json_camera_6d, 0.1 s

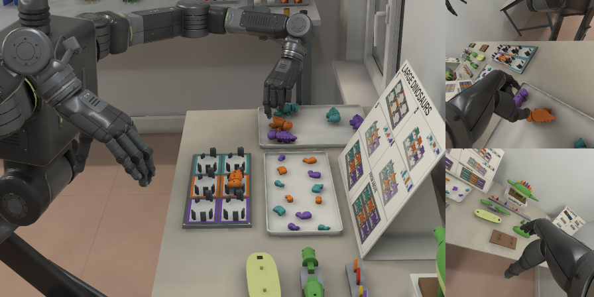R -172 32 1080, 4 89 46, 97 8 -24, 96, tips 15 -12 123, 21 106 124, 4 106 125, -13 107 122, -28 104 102. L 141 -104 1827, 2 89 45, 54 -39 75, 32, tips 15 -14 125, 15 -79 125, 6 -43 74, -10 -40 66, -21 -39 60. Base. Camera 827, -4 -89 -46
{"right": {"position": [-0.172, 0.032, 1.080], "rotation": [0.248, -0.453, 0.856, 0.968, 0.081, -0.238], "gripper": 0.096, "thumb": [0.015, -0.012, 0.123], "index": [0.021, 0.106, 0.124], "middle": [0.004, 0.106, 0.125], "ring": [-0.013, 0.107, 0.122], "little": [-0.028, 0.104, 0.102]}, "left": {"position": [0.141, -0.104, 1.827], "rotation": [-0.840, -0.230, 0.490, 0.542, -0.387, 0.746], "gripper": 0.032, "thumb": [0.015, -0.014, 0.125], "index": [0.015, -0.079, 0.125], "middle": [0.006, -0.043, 0.074], "ring": [-0.010, -0.040, 0.066], "little": [-0.021, -0.039, 0.060]}, "base": [0.000, 0.000, 0.000]}

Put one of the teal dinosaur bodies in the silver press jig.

{"right": {"position": [-0.172, 0.032, 1.080], "rotation": [0.248, -0.454, 0.856, 0.968, 0.081, -0.238], "gripper": 0.096, "thumb": [0.015, -0.012, 0.123], "index": [0.021, 0.106, 0.124], "middle": [0.004, 0.106, 0.125], "ring": [-0.013, 0.107, 0.122], "little": [-0.028, 0.104, 0.102]}, "left": {"position": [0.162, -0.129, 1.873], "rotation": [-0.925, -0.147, 0.351, 0.379, -0.428, 0.820], "gripper": 0.032, "thumb": [0.015, -0.014, 0.125], "index": [0.015, -0.079, 0.125], "middle": [0.006, -0.043, 0.074], "ring": [-0.010, -0.040, 0.066], "little": [-0.021, -0.039, 0.060]}, "base": [0.000, 0.000, 0.000]}
